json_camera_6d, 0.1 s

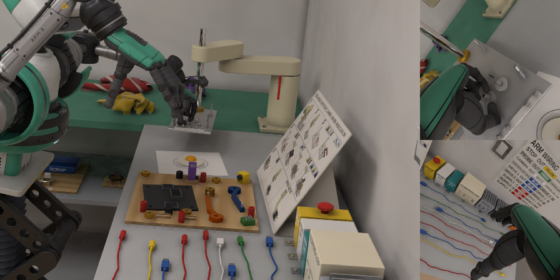R -117 -60 1215, -8 95 31, 99 9 -4, 96, tips 15 -12 123, 21 106 124, 4 106 125, -13 107 122, -28 104 102. L -75 -47 2188, -8 95 31, -41 25 -88, 11, tips 18 -29 106, 18 -65 108, 7 -45 64, -10 -42 57, -22 -41 53. Base. Camera 713, 8 -95 -31
{"right": {"position": [-0.117, -0.060, 1.215], "rotation": [0.067, -0.302, 0.951, 0.995, 0.094, -0.040], "gripper": 0.096, "thumb": [0.015, -0.012, 0.123], "index": [0.021, 0.106, 0.124], "middle": [0.004, 0.106, 0.125], "ring": [-0.013, 0.107, 0.122], "little": [-0.028, 0.104, 0.102]}, "left": {"position": [-0.075, -0.047, 2.188], "rotation": [0.907, 0.198, -0.371, -0.413, 0.253, -0.875], "gripper": 0.011, "thumb": [0.018, -0.029, 0.106], "index": [0.018, -0.065, 0.108], "middle": [0.007, -0.045, 0.064], "ring": [-0.010, -0.042, 0.057], "little": [-0.022, -0.041, 0.053]}, "base": [0.000, 0.000, 0.000]}

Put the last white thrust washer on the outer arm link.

{"right": {"position": [-0.117, -0.060, 1.215], "rotation": [0.067, -0.301, 0.951, 0.995, 0.094, -0.040], "gripper": 0.096, "thumb": [0.015, -0.012, 0.123], "index": [0.021, 0.106, 0.124], "middle": [0.004, 0.106, 0.125], "ring": [-0.013, 0.107, 0.122], "little": [-0.028, 0.104, 0.102]}, "left": {"position": [-0.075, -0.047, 2.188], "rotation": [0.907, 0.199, -0.370, -0.413, 0.253, -0.875], "gripper": 0.000, "thumb": [0.017, -0.030, 0.106], "index": [0.019, -0.059, 0.106], "middle": [0.007, -0.044, 0.065], "ring": [-0.010, -0.043, 0.057], "little": [-0.022, -0.041, 0.053]}, "base": [0.000, 0.000, 0.000]}
